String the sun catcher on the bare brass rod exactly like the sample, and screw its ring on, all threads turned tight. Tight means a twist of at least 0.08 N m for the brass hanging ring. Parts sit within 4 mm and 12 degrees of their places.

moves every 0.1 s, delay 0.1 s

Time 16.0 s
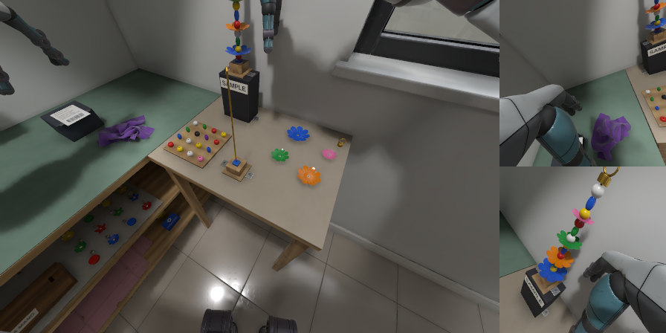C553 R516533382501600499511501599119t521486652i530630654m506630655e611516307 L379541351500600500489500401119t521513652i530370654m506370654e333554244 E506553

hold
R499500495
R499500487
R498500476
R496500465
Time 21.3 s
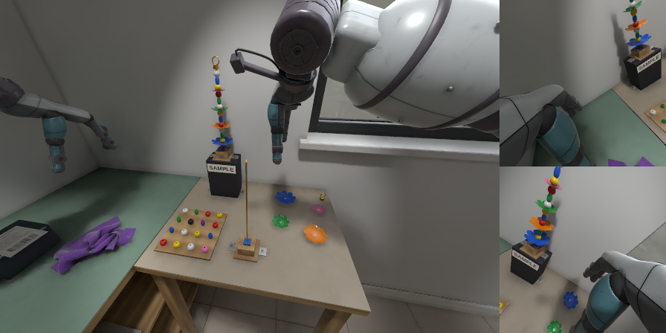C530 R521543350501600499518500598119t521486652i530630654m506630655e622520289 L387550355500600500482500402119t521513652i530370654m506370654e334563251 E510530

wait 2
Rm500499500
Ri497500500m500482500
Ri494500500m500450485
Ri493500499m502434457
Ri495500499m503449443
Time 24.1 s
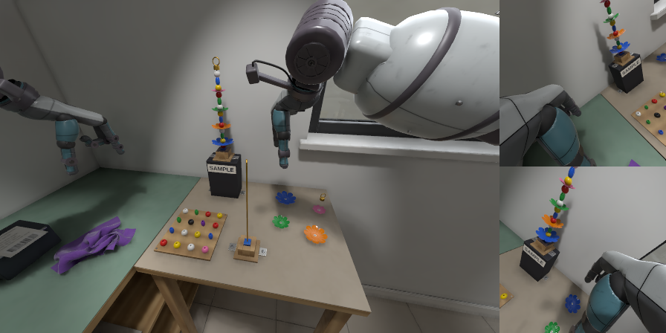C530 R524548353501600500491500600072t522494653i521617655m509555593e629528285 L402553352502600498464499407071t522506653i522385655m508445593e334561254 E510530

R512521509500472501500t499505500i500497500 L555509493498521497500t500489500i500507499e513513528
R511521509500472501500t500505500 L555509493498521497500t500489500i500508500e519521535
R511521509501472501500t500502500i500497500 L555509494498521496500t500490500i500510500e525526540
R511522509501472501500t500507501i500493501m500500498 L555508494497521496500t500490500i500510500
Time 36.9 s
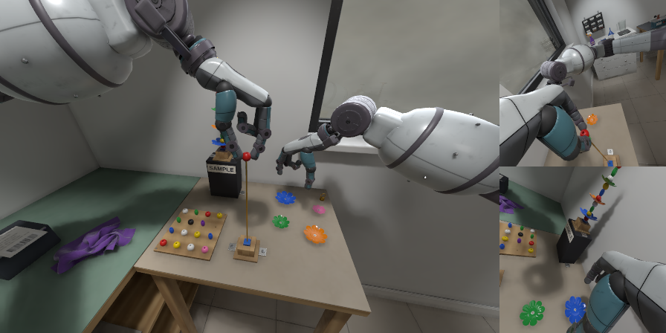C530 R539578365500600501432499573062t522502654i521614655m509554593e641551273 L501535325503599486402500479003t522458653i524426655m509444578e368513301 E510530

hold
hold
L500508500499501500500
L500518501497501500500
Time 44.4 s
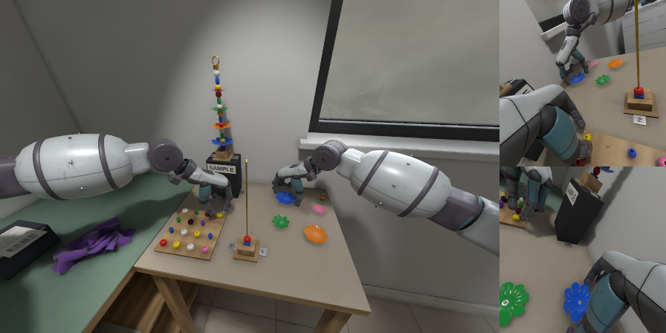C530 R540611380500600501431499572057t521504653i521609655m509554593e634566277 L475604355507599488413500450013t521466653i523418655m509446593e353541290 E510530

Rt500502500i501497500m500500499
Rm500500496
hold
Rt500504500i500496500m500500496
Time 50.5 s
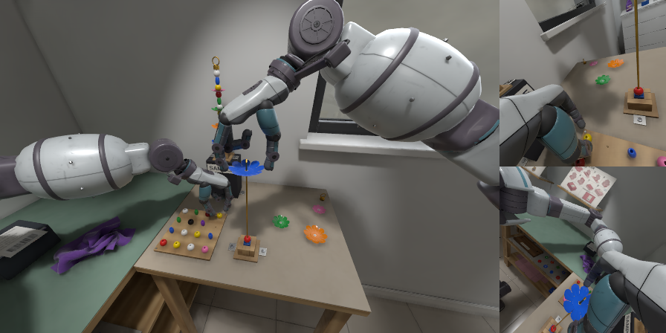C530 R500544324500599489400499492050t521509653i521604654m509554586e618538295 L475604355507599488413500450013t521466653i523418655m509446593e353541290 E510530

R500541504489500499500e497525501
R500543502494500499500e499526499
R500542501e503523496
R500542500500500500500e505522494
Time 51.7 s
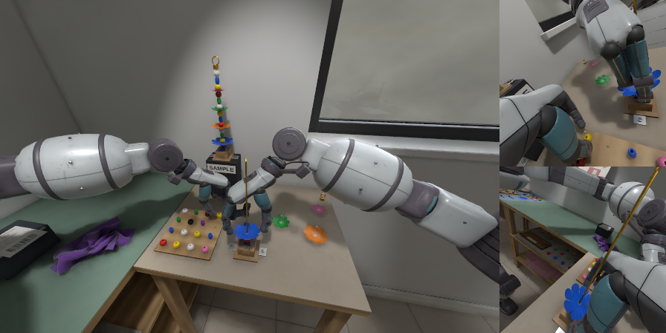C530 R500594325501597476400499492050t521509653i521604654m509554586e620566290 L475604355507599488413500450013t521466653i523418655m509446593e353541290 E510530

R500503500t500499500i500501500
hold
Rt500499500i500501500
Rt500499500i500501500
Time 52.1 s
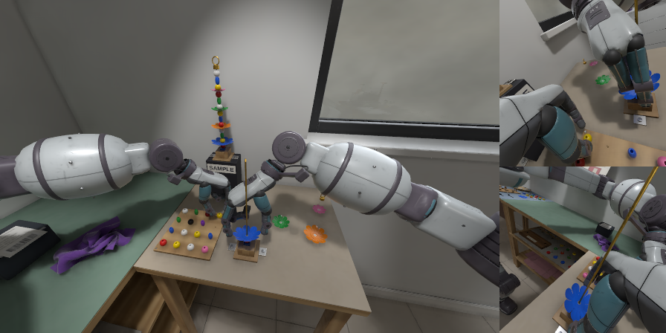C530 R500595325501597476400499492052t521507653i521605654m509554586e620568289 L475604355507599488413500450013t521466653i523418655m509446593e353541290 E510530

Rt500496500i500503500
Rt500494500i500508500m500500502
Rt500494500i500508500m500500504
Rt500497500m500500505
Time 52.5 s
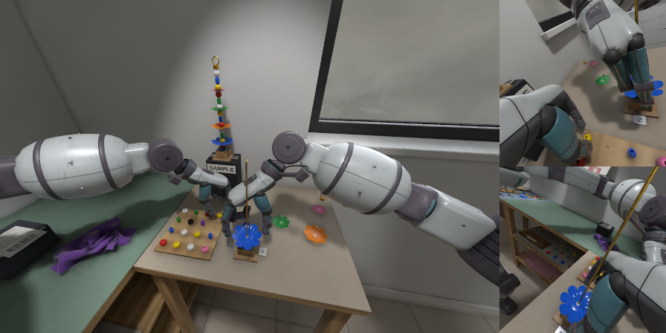C530 R500595325501597476400499492060t521503653i521611654m509554587e620568289 L475604355507599488413500450013t521466653i523418655m509446593e353541290 E510530

Rt500501500m500500504
Rt500501500m500500503
hold
hold
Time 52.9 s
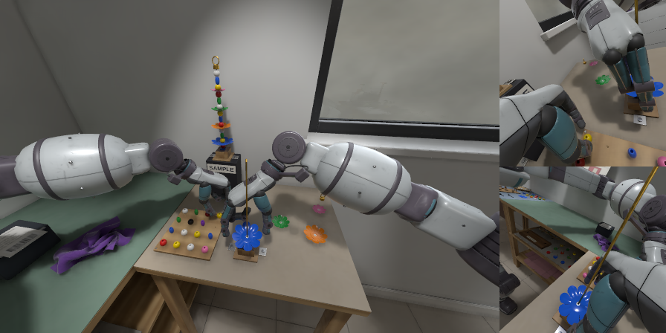C530 R500595325501597476400499492062t521502653i521614654m509554592e620568289 L475604355507599488413500450013t521466653i523418655m509446593e353541290 E510530

hold
R500490501
R500481503
R498481515
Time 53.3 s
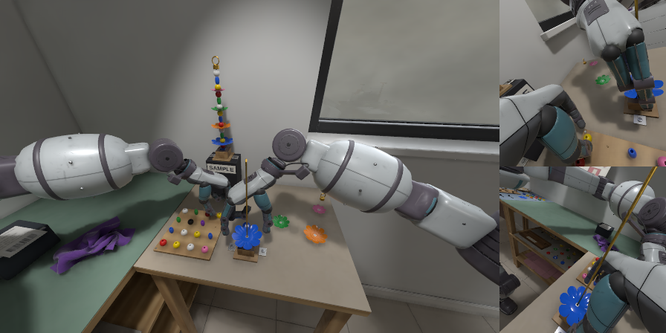C530 R500592326501597476400499492062t521502653i521614654m509554593e620567290 L475604355507599488413500450013t521466653i523418655m509446593e353541290 E510530

R499487527e488489511
R513492529503500500500
R530496521507500500500
R543497506509500501500
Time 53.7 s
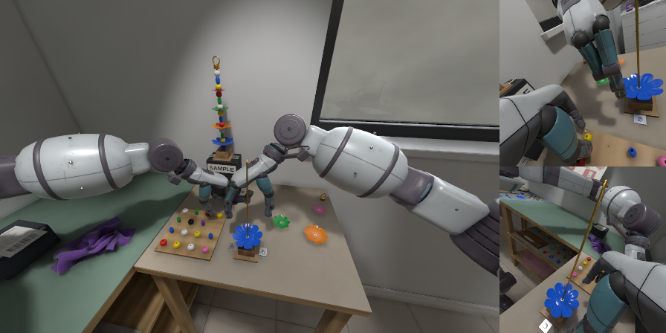C530 R506587336501598481400499492062t521502653i521614654m509554593e620563290 L476604355507599488413500450013t521466653i523418655m509446593e353541289 E510530

R549498494510500501500e539498469
R550499489510500500500e543496463
R547499489510500500500e539497463
R537500492508500500500e530498469
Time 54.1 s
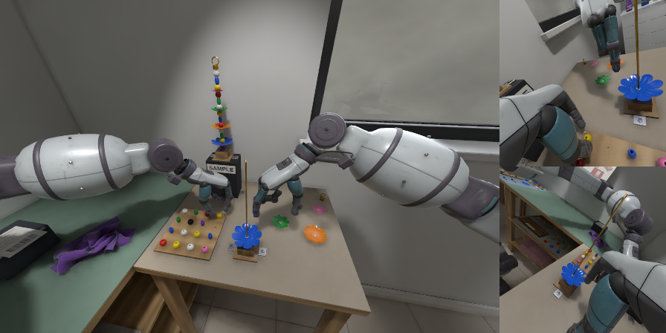C530 R523587334500600494400499492062t521502653i521614654m509554593e633562280 L475604355507599488413500450013t521466653i523418655m509446593e352541290 E510530

R525500495505500500500
R512499498
hold
R500501500
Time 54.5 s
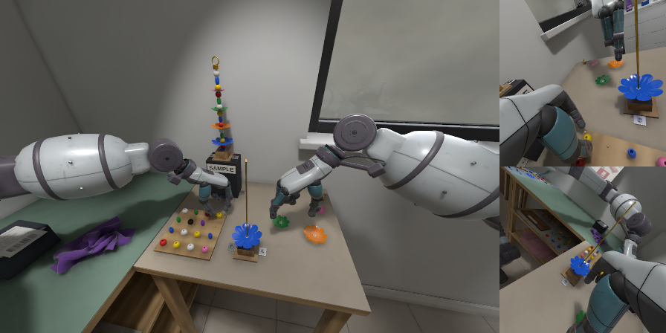C530 R533586333499600501400499492062t521502653i521614654m509554593e642562270 L475604355507599488413500450013t521466653i523418655m509446593e353541290 E510530

hold
hold
hold
hold
Rt500497501i500505501
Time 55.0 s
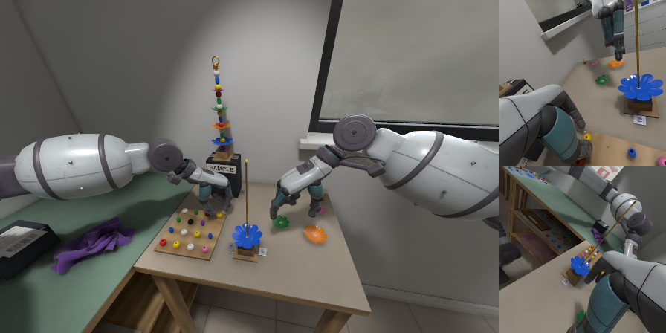C530 R533587332500600500400500492062t521502653i521614654m509554593e642562270 L475604355507599488413500450013t521466653i523418655m509446593e353541290 E510530

Rt500491500i500510500
Rt500488499i501512498
Rt500489498i501509498
Rt500493499
hold
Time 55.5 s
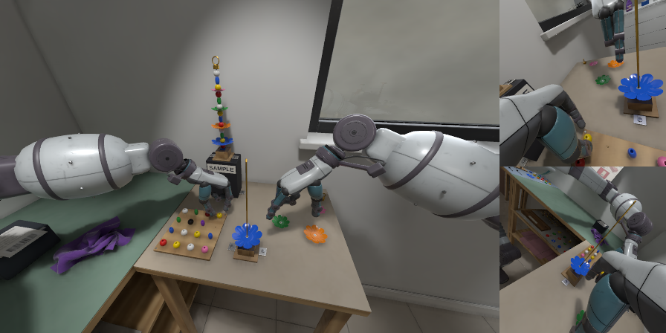C530 R533587332500600500400500492081t521490652i522627653m509554593e642562270 L475604355507599488413500450013t521466653i523418655m509446593e353541290 E510530

hold
hold
hold
hold
R503503501500504500500t500503501i499491502
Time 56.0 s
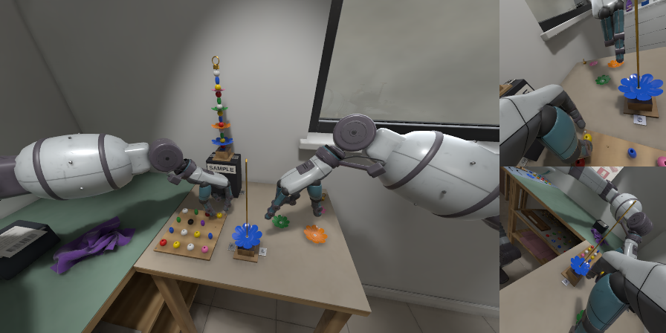C530 R533587332500600500400500492085t521486652i522629653m509554593e642562270 L475604355507599488413500450013t521466653i523418655m509446593e353541290 E510530

R507506502500508500500t500506502i500487502
R512509502500512500500t500509501i500486501
R515512502500516500500t500510501i500489500
R518514503500519500500t500510500i500490500
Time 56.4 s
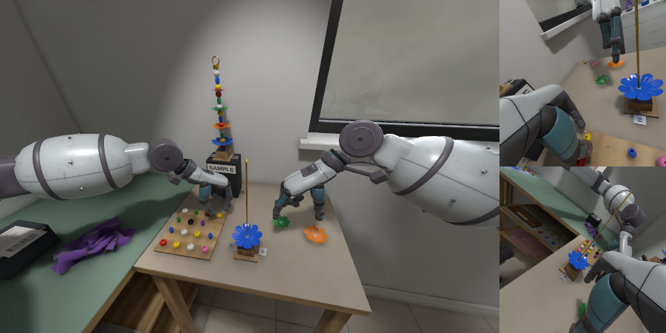C530 R537590333500600500400500506069t521495654i522614655m509554593e645562266 L475604355507599488413500450013t521466653i523418655m509446593e353541290 E510530

R518514503500519500500t500510500i500490498
R517514503501519500500t500510499i500490492
R517514503501519500500t500509499i500496496e514498477
R517514503500519500500t500508496i500498495e513497478
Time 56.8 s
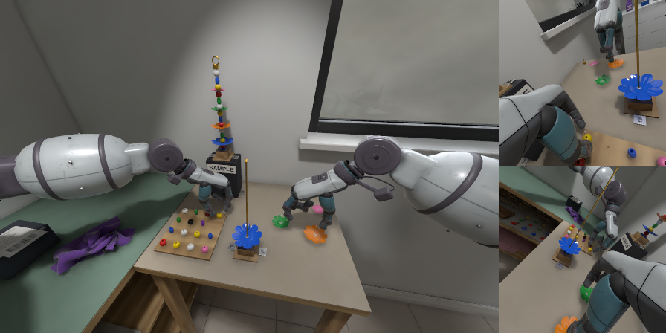C530 R544596334500600500406500534049t522508653i522600650m509554593e651563256 L475604355507599488413500450013t521466653i523418655m509446593e353541290 E510530

R517513503500519500500t500505498
R516514503500518500500t500504494
R516515503501516500500t500503501i500498500
R515517502501510500500t500506502i501493499m500500497
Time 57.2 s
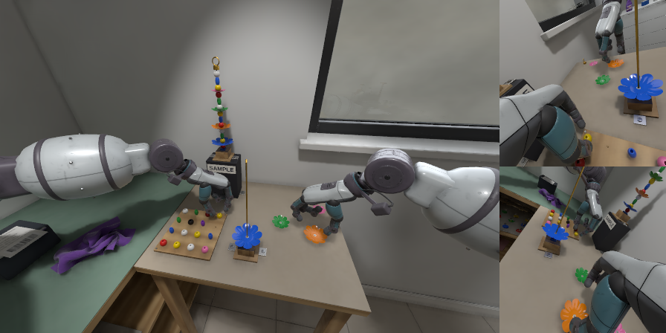C530 R551602336500600499419500558041t522515649i522599647m509554593e656563248 L475604355507599488413500450013t521466653i523418655m509446593e353541290 E510530

R514519502t499501497i500501500m500500501
R508513502t500499495m500500501
hold
Rt500499498
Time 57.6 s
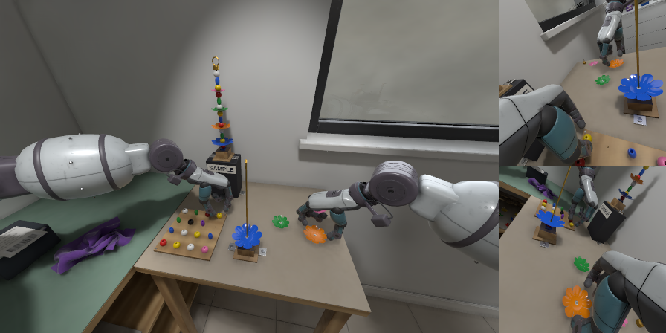C530 R556609337500600500422500563039t522517647i522599647m509554593e658565243 L475604355507599488413500450013t521466653i523418655m509446593e353541290 E510530

hold
hold
L500502500
L499505500
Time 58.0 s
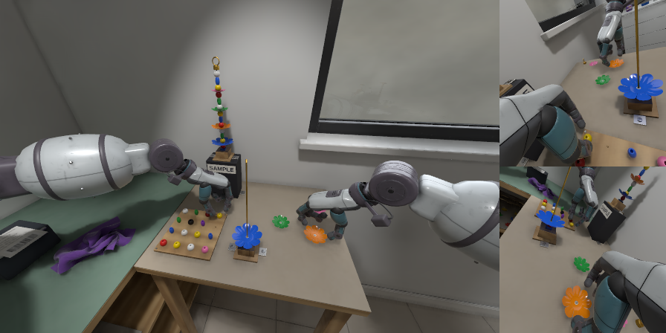C530 R556608337500600500422500563040t522517645i522600647m509554593e658565243 L475604355507599488413500450013t521466653i523418655m509446593e353541290 E510530

L499506500
L499506500
L500506500
L500506500
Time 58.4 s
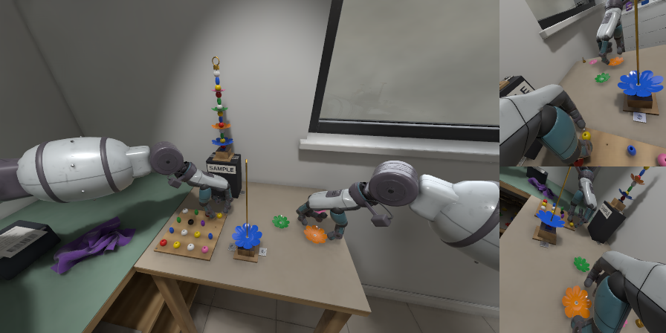C530 R556608337500600500422500563040t522517645i522600647m509554593e658565243 L475607355507599488413500450013t521466653i523418655m509446593e353542290 E510530

L500506500
L500506500
L500506499
L500500500
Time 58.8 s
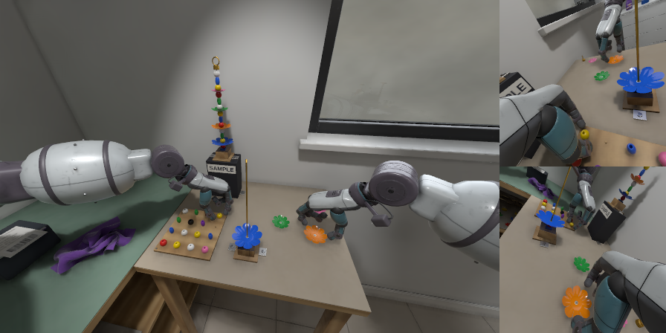C530 R556608337500600500422500563040t522517645i522600647m509554593e658565243 L475609355507599488413500450013t521466653i523418655m509446593e353543290 E510530

hold
hold
hold
hold
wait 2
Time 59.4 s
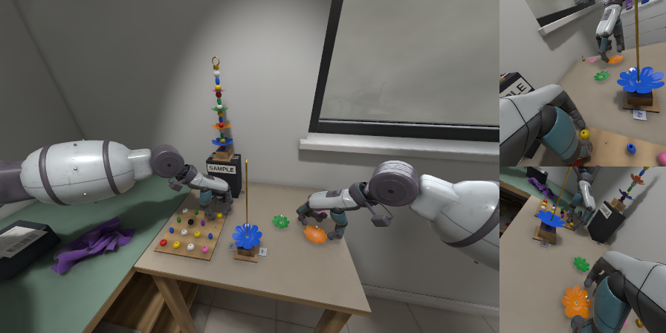C530 R556608337500600500422500563040t522517645i522600647m509554593e658565243 L475609355507599488413500450013t521466653i523418655m509446593e353543290 E510530

Lt500496500i500504500
Lt500495500i500505500
Lt500495500i501505500
Lt500495500i501505500
Lt500495500i501505500
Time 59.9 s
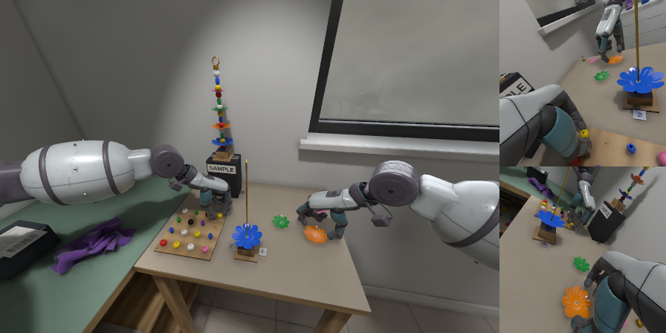C530 R556608337500600500422500563040t522517645i522600647m509554593e658565243 L475609355507599488413500450006t522461653i524423655m509446593e353543290 E510530

Lt500499500i500501500
Lt500495498i500505498m500500499
Lt501490496i501510496m500501496
Lt501487496i502513496
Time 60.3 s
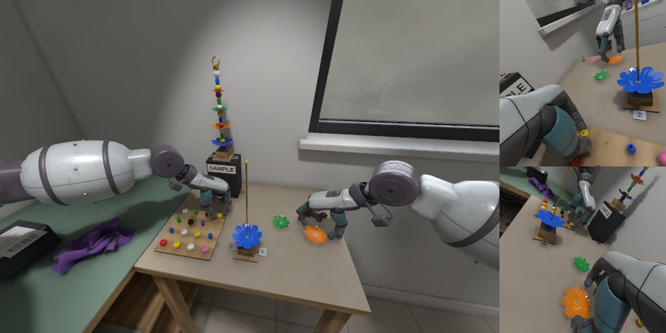C530 R556608337500600500422500563040t522517645i522600647m509554593e658565243 L475609355507599488413500450004t522460653i524425655m509446592e353543290 E510530

Lm500500496
Lm500500496
Lm500500496
Lm500500496
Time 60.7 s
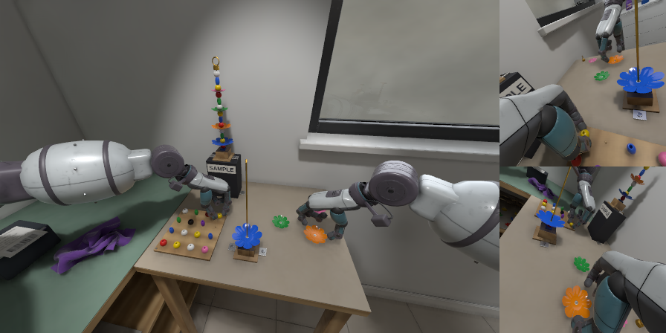C530 R556608337500600500422500563040t522517645i522600647m509554593e658565243 L475609355507599488413500450002t522459653i524426655m509446587e353543290 E510530

hold
Lm500500496
hold
Lm500500497
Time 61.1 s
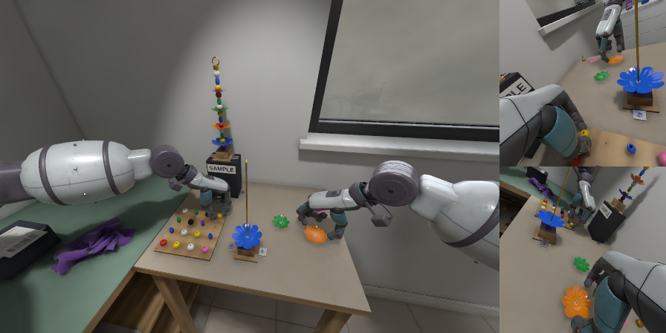C530 R556608337500600500422500563040t522517645i522600647m509554593e658565243 L475609355507599488413500450002t522459653i524426655m509446582e353543290 E510530

L500498500m500499498
L500494499
L500486499
L501478499m500499499
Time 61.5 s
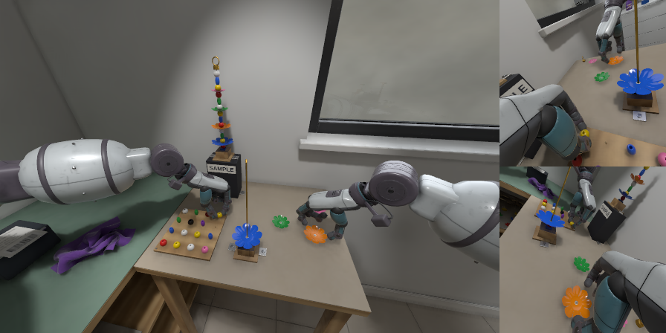C530 R556608337500600500422500563040t522517645i522600647m509554593e658565243 L475606355507599488413500450003t522459653i524426655m509445580e352542289 E510530

L503468497500502500500
L506459492500504500500e502486502
L509452490500506500500e505483505
L510451489500506500500e505482505
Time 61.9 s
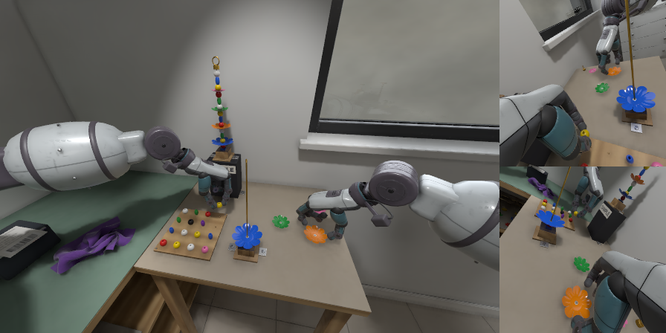C530 R556608337500600500422500563040t522517645i522600647m509554593e658565243 L477589352506599488411500454003t522459653i524426655m509444579e353537290 E510530

L510451489499506500500
L510450488499507500500
L510450488499507500500
Re500501500 L510450489500506500500e510482509
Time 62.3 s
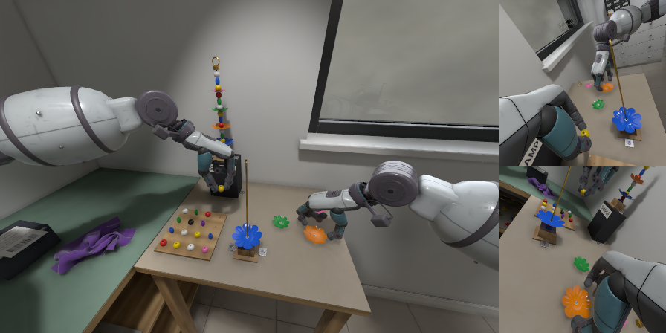C530 R556609337500600500422500563040t522517645i522600647m509554593e658565243 L481570348506599487407500462003t522459653i524426655m509444579e355532292 E510530

L510451489500506501500e512480510
L511450488499507501500e512480510
L511451488499507500500e513480510
L510451489499506500500e513480509
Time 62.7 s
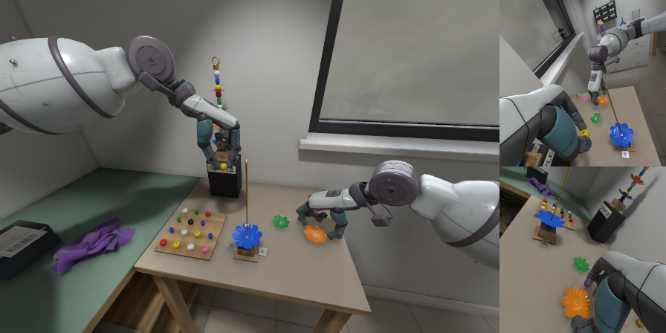C530 R556608337500600500422500563040t522517645i522600647m509554593e658565243 L486548343504599487404500471003t522459653i524426655m509444579e359524296 E510530

L514455484500505500500e514479509
L520463477500505500500
L525475471
L527490469
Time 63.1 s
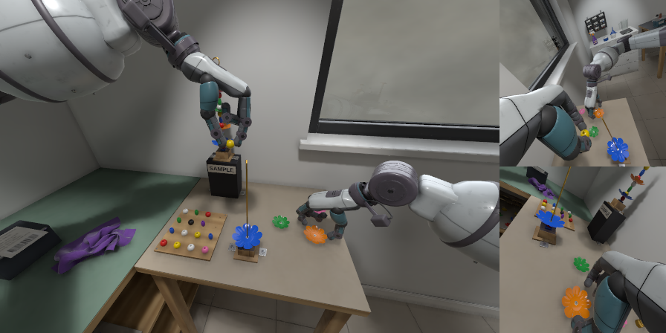C530 R556609337500600500422500563040t522517645i522600647m509554593e658565243 L493531335503599487402500479003t522459653i524426655m509444579e366516300 E510530

L522501475e507492504
L513509485
L505509494
L501505499
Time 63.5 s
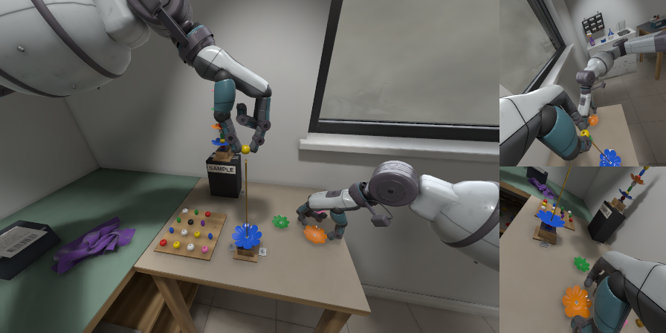C530 R556609337500600500422500563040t522517645i522600647m509554593e658565243 L501531325502599487402500479003t522459653i524426655m509444579e369512302 E510530

hold
hold
hold
L500501500
L500502501
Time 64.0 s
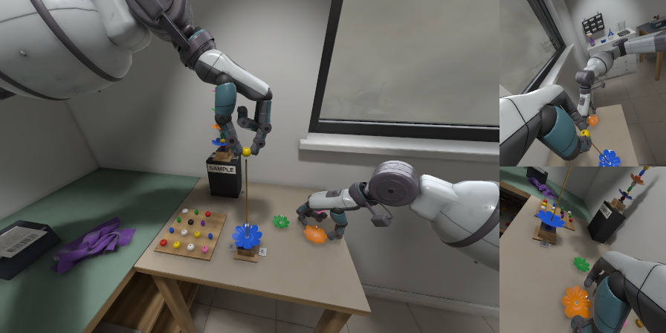C530 R556608337500600500422500563040t522517645i522600647m509554593e658565243 L501532325503599487402500479003t522459653i524426655m509444579e369513302 E510530

L500504501
L500505500
L500506500
L499506500
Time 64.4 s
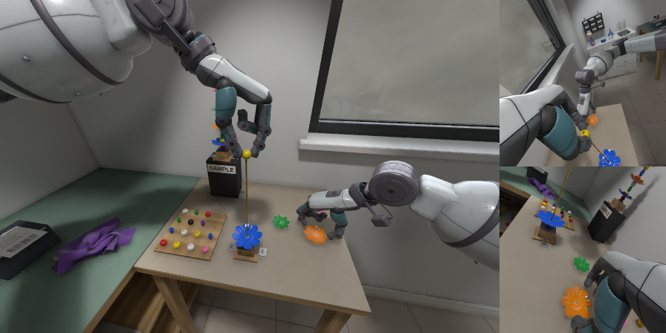C530 R556609337500600500422500563040t522517645i522600647m509554593e658565243 L501534326503599487402500479003t522459653i524426655m509444579e369514302 E510530

L499505500
L500503500
hold
hold
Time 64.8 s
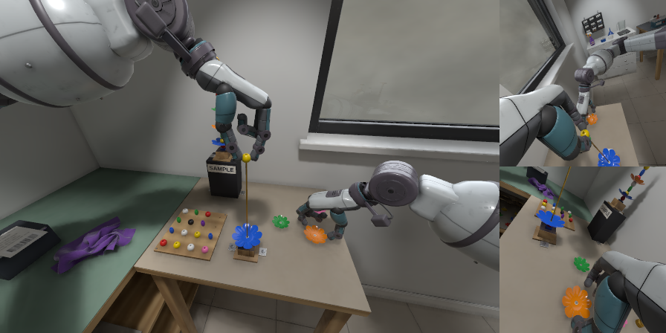C530 R556609337500600500422500563040t522517645i522600647m509554593e658565243 L501535326503599487402500479003t522459653i524426655m509444579e368514302 E510530

L500501500
L500509500499500500500
L500518501497500499500
L500526502495500499500e497511500
L499531502495500499500
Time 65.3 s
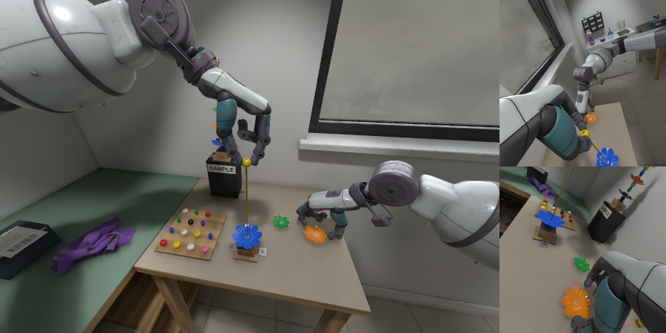C530 R556608337500600500422500563040t522517645i522600647m509554593e658565243 L501540326504599484402500479003t522459653i524426655m509444579e368518302 E510530

L499533501495500499500
L500533501495500499500
L500533501e497514500
L500533500e496511499
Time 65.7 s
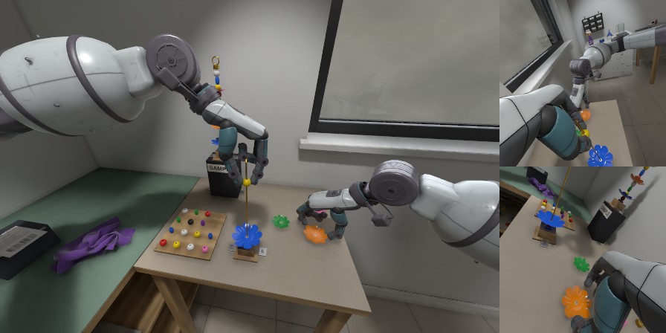C530 R556608337500600500422500563040t522517645i522600647m509554593e658565243 L501553326505597477402500479003t522459653i524426655m509444579e366523302 E510530

L500532500e496511498
L500533500e497513499
L500533500e497513499
L500533500500500499500e498514499
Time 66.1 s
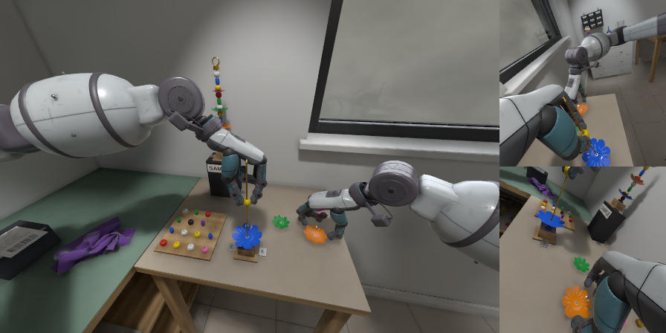C530 R556609337500600500422500563040t522517645i522600647m509554593e658565243 L501567326504597476402499479003t522459653i524426655m509444579e365529302 E510530

L500532500e498514499
L500532500e498512499
L500532500
L500531500
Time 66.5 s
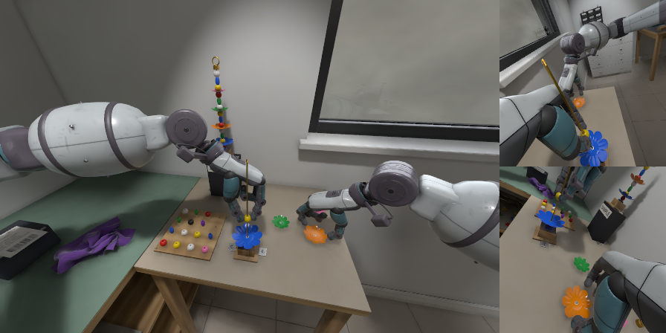C530 R556609337500600500422500563040t522517645i522600647m509554593e658565243 L501582326505597476402500479003t522459653i524426655m509444579e364534302 E510530

L500526500
L500519500t500491498i502509497
L500509500t500497499i501503499
Lt500501500i500499500
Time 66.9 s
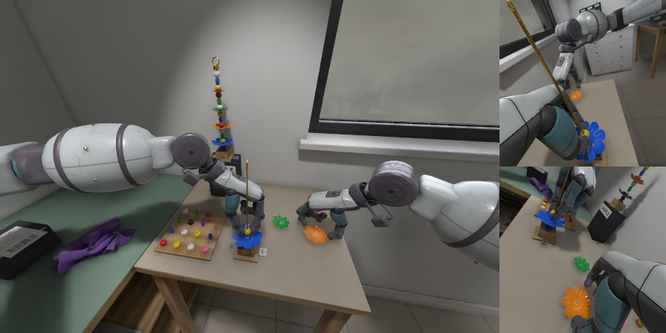C530 R556609337500600500422500563040t522517645i522600647m509554593e658565243 L501593326505597476402500479003t522459653i524426655m509444579e364540302 E510530

L500500500
Li499499500
Lt500501500
Lt500503500i499497500
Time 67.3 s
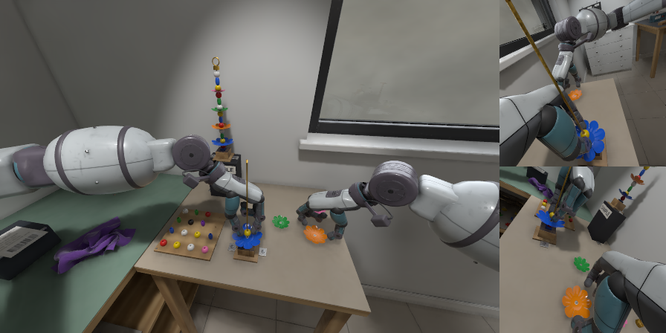C530 R556609337500600500422500563040t522517645i522600647m509554593e658565243 L501594326505597476402500479006t522461653i524424655m509444579e364540302 E510530

Lt500506500i499494500m500501503
Lt500504500i499495500m500501504
Lm500501509
Li500499500m500500506
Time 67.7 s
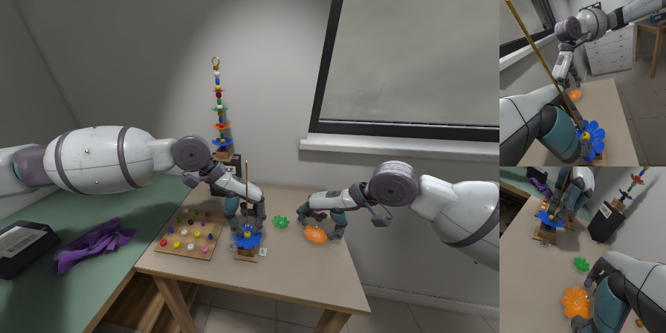C530 R556609337500600500422500563040t522517645i522600647m509554593e658565243 L501594326505597476402500479013t521465653i523419655m509445582e364540302 E510530

Lm500500503
Lm500500503
hold
hold
L499489504m500500503
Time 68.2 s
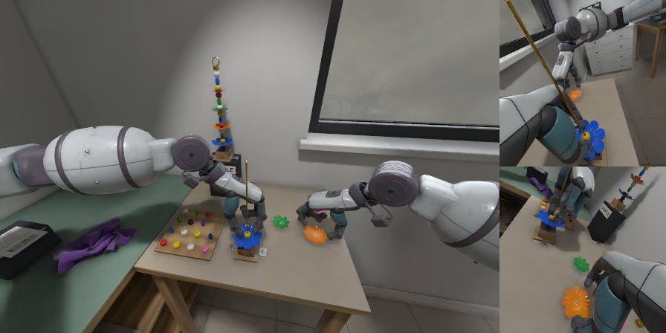C530 R556609337500600500422500563040t522517645i522600647m509554593e658565243 L501594326505597476402500479013t521466653i523418655m509446589e364540302 E510530

L497480510e502489501
L493481524m499500503
L487490536
L473501536501496501500m500500501
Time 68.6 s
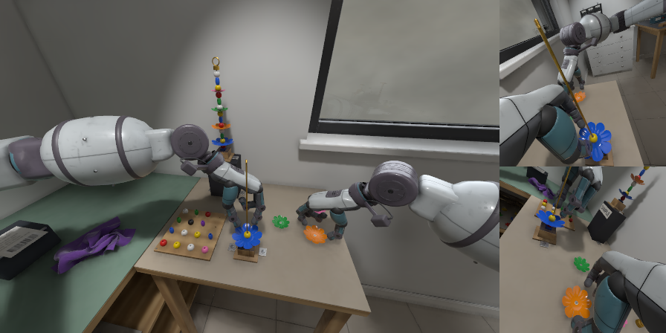C530 R556609337500600500422500563040t522517645i522600647m509554593e658565243 L499587331505597477402500479013t521466653i523418655m509446592e364537302 E510530

L460509531503491501500e478502478
L453512525504489501500e474501472
L451512521504489501500e473502469
L451513521503489502500
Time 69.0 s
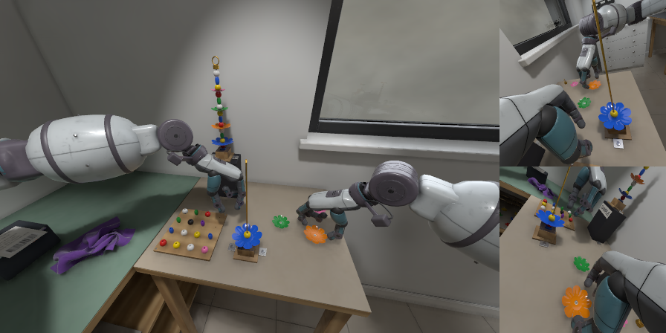C530 R556608337500600500422500563040t522517645i522600647m509554593e658565243 L484590345506598480405500469013t521466653i523418655m509446593e357538294 E510530

L452514522503490502500
L454514521504490502500
L457515519504490502500
L468517514502494501500e489502483
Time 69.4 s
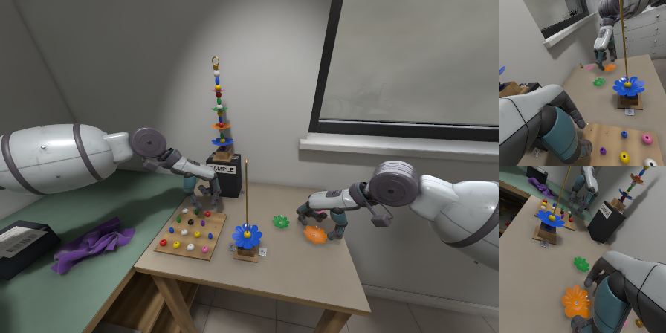C530 R556609337500600500422500563040t522517645i522600647m509554593e658565242 L463596354507599486411500455013t521466653i523418655m509446593e347541282 E510530

L481518508e495501492
L493512504
L499505501
hold
